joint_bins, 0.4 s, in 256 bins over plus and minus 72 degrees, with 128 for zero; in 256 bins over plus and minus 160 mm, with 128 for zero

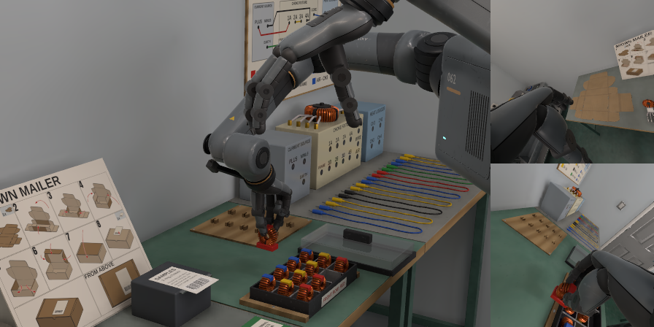R joints 74 68 -98 97 -94 98 -4, 414 -306 123, -2 -4 -100, -65 -76 4, 15, tips 16 31 123, 25 62 124, 6 62 124, -14 43 57. L joints 21 91 16 122 88 -90 38, 493 352 503, 0 0 -100, -100 0 0, 96, tips 17 13 122, 29 -106 123, 6 -107 125, -18 -107 121. Torso joints 731. Base. Camera 690 1203 687, -14 -95 -27, -99 14 1

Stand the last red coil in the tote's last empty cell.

120 133 132 130 152 123 166 0 128 128 128 128 128 128 128 128 128 128 128 128 128 128 128 128 128 128 128 255 128 128 128 128 128 128 128 128 128 128 128 128 128 128 128 128
